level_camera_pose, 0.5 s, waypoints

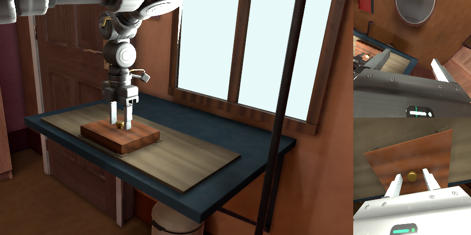R -154 344 878, 0 100 0, 76 0 -65, 55. L -516 69 814, 0 100 0, -91 0 42, 110. Camera 407, 2 34 94, 100 -5 0
R462586469500600500576500435055 L371517454500600500409500542110

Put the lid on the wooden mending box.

R460567467501600500576500435070
